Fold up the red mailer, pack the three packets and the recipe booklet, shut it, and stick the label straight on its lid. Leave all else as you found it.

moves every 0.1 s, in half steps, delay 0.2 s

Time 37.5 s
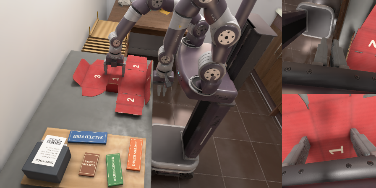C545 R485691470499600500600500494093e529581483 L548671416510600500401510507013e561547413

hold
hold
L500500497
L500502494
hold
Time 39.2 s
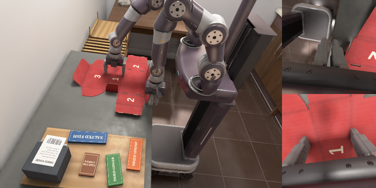C545 R485691470499600500600501494093e529581483 L540688415510600499401510509020e542562415

L472502510501500501525
L477502520
L471504533500500503527
L474504554500502506500
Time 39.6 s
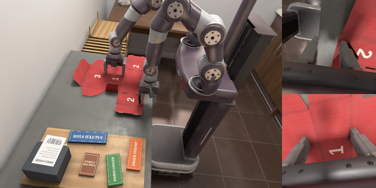C545 R485691470499600500600501494093e529581483 L534688416508600499401508508058e541562415

L479508569501504508495
L486502576502508510500
L489498573502508507483
R508530499 L487496563503508505500
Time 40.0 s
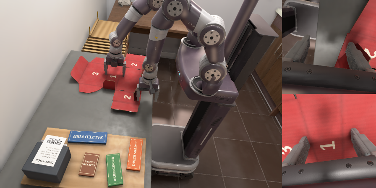C545 R486691470499600500600501495094e529581483 L533688423505600499400505505077e541563421

L486496549503508505477
L478496537
L480498520503506503481
L481500510
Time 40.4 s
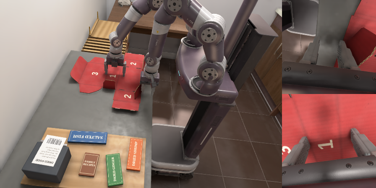C545 R486691470500600500600500495094e529581483 L533688434501600499400501506035e544562429

L492502503500502500484
L494500500
L494500500
hold
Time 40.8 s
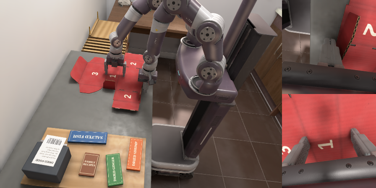C545 R486691470499600500600501495094e529581483 L530688437500600500400500508000e544562430

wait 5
L497502500
hold
hold
hold
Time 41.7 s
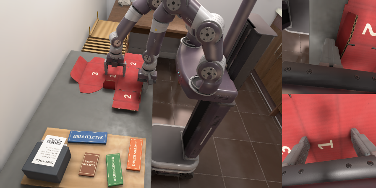C545 R486691470499600500600501495094e529581483 L530688437500600500400500508000e544562430

L498500472500500494500
L501502445499500489500
L496502435499498489500
L489502440
L485502463500500497500
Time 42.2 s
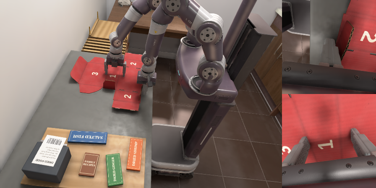C545 R486691470499600500600501495094e529581483 L530688431504600499400504508000e542563426

L485500484
L488500495
hold
hold
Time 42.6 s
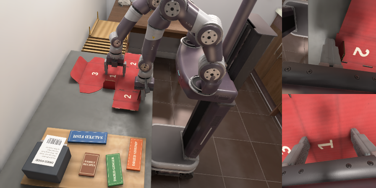C545 R486691470499600500600501495094e529581483 L527688422507600500401507508000e539563419

hold
L496500499500500500520
L494500498
L491502498499500499540
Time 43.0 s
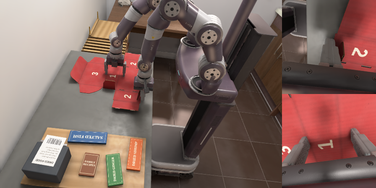C545 R486691470499600500600501495094e529581483 L527688422507600499401507508000e539563419

L490502502499500499522
R497500500500500500500 L494500500
hold
L497500500
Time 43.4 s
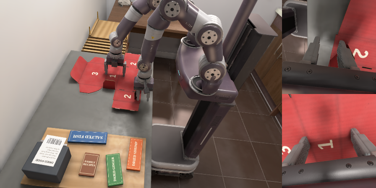C545 R486691470499600500600501495094e529581483 L527688422507600499401507508041e539563419

R506500500
hold
hold
hold
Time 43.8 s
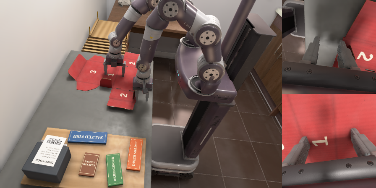C545 R485691470499600500600501495094e529580483 L526688422507600499401507508042e539563418

hold
R501504501 L490500499504504511486
R501508501 L480502498506508524474
R501512501 L479502500505506528500
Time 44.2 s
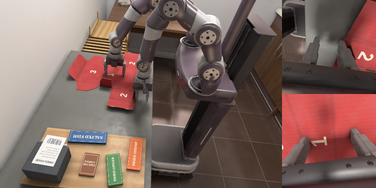C545 R486691470499600500600501495094e529580483 L526688422506600499401506508042e539563419

R501514501 L482504503505504528500
R501518501 L480504504506502524500
R501520501 L480502504
R501522501 L479500506
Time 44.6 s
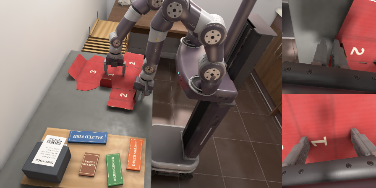C545 R486691470499600500600501495094e529581483 L521689422486599503402486513016e541563417

L479500506
L482500505
Le562518491
L496500502e563516489
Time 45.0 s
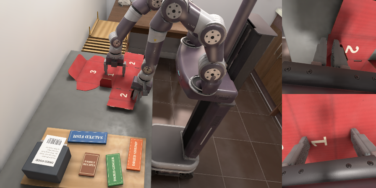C545 R486691470499600500600501495094e529581483 L517689423483598504402483512016e541564417

Le564516488
Le564516488
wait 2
L494498510500500500520
L491496522500500500540
L496496529500500494540
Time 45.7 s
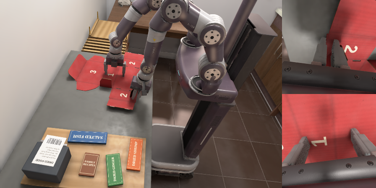C545 R486691470499600500600501495094e529581483 L517689423483598504402483512016e540564418

L503498532499500492532
L512500538498500487500
L517498544496500483497
L520498550495500482500
